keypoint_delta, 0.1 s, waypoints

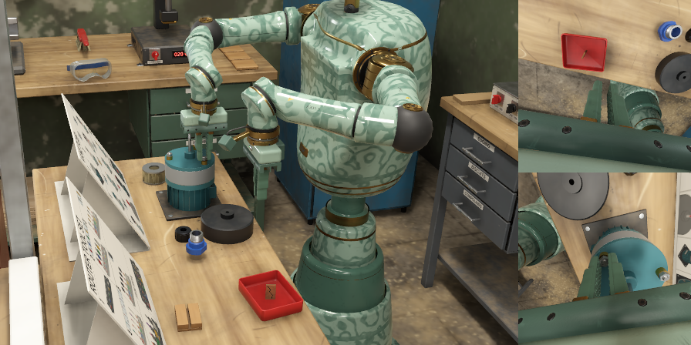R -112 814 1725, 1 100 0, -95 1 -30, 12. L 30 738 1388, 0 100 0, -32 0 95, 10. Base. Camera 979, 2 45 90, 100 -4 0

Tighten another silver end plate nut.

R500499499490501492511501509 L501500500496500504499500496 B500499500
